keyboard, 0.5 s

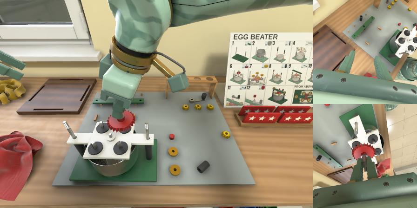R -81 223 228, -33 94 5, -16 0 -99, 11. L -365 190 347, 53 79 30, 48 0 -88, 50. Base. Head 0 42. Camera 1279, 0 67 74, 100 0 0

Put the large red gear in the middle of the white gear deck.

R> a15 f13 s24 q1 x11
